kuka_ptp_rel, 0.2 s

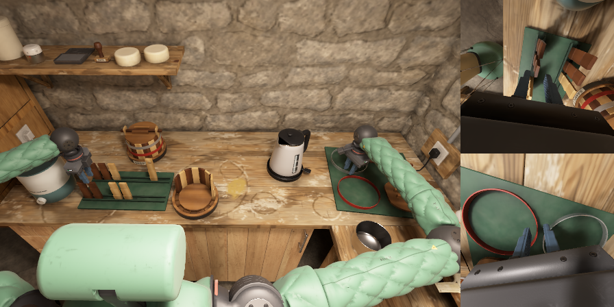R joints 120 82 -124 88 -86 86 -104, 681 -775 982, 0 0 -100, 95 31 0, 26. L joints 108 71 -101 122 98 -92 -44, 628 378 1062, 0 0 -100, 100 -8 0, 28. Torso joints 643. Base. Camera -91 -176 1873, 71 -4 -70, -5 -100 0

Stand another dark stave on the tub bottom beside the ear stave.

L: PTP_REL {A1 -1.73, A2 0.18, A3 -0.49, A4 0.45, A5 -1.61, A6 1.43, A7 0.18}
L: GRIP(20.4)
